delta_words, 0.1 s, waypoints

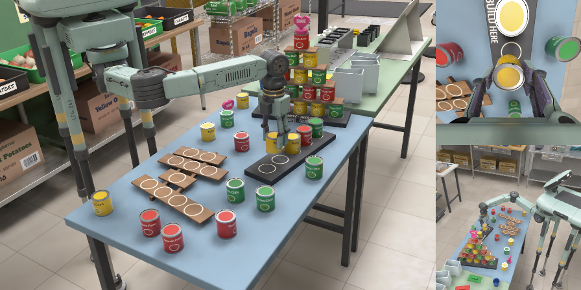R 125 664 1220, -1 100 -1, 70 0 -72, 52. Base. Camera 769, -4 48 87, 100 8 0

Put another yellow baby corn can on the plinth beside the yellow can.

R right 17 down 16 away 8 ccw 1 close 9 B499500500
